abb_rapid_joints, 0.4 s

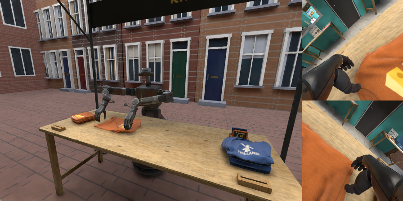R joints 113 51 -109 99 66 -57 58, 603 -249 58, 0 0 -100, 100 0 0, 59, tips 15 10 125, 21 84 126, 4 84 126, -13 85 121, -27 87 109. L joints 107 27 -102 86 63 -65 68, 639 95 55, 0 0 -100, -100 0 0, 59, tips 15 -10 125, 21 -84 125, 4 -84 126, -13 -84 121, -27 -87 110. Torso joints 183. Base. Camera 1568 746 545, -88 -41 -22, -42 91 0
T_ROB_R: MoveAbsJ [112.9,50.8,-108.5,98.9,66.0,-57.3,57.7], vmax, fine, tool0;
T_ROB_R: g_MoveTo 59.1;
T_ROB_R: Set_thumb [14.7,9.7,124.5];
T_ROB_R: Set_index [21.5,83.9,125.5];
T_ROB_R: Set_middle [4.1,83.8,125.7];
T_ROB_R: Set_ring [-12.8,84.7,121.4];
T_ROB_R: Set_little [-27.2,87.3,109.0];
T_ROB_L: MoveAbsJ [106.8,27.0,-101.5,86.1,62.9,-65.0,67.9], vmax, fine, tool0;
T_ROB_L: g_MoveTo 58.7;
T_ROB_L: Set_thumb [15.0,-10.1,124.7];
T_ROB_L: Set_index [21.1,-83.8,125.4];
T_ROB_L: Set_middle [3.6,-83.9,125.5];
T_ROB_L: Set_ring [-12.6,-84.2,121.3];
T_ROB_L: Set_little [-27.3,-87.1,109.6];
Set_torso [183.0];
Set_base [0.0,0.0,0.0];

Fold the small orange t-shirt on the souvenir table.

T_ROB_R: MoveAbsJ [108.8,50.4,-109.1,98.3,61.8,-54.6,60.1], vmax, fine, tool0;
T_ROB_R: g_MoveTo 59.3;
T_ROB_R: Set_thumb [14.8,9.4,124.5];
T_ROB_R: Set_index [21.4,83.6,125.5];
T_ROB_R: Set_middle [4.1,84.0,125.7];
T_ROB_R: Set_ring [-12.7,84.1,121.4];
T_ROB_R: Set_little [-27.1,87.3,109.0];
T_ROB_L: MoveAbsJ [103.7,26.7,-102.6,85.8,59.6,-63.0,69.9], vmax, fine, tool0;
T_ROB_L: g_MoveTo 58.8;
T_ROB_L: Set_thumb [15.0,-10.0,124.6];
T_ROB_L: Set_index [21.0,-83.3,125.5];
T_ROB_L: Set_middle [3.6,-83.3,125.6];
T_ROB_L: Set_ring [-12.6,-83.8,121.3];
T_ROB_L: Set_little [-27.2,-87.0,109.6];
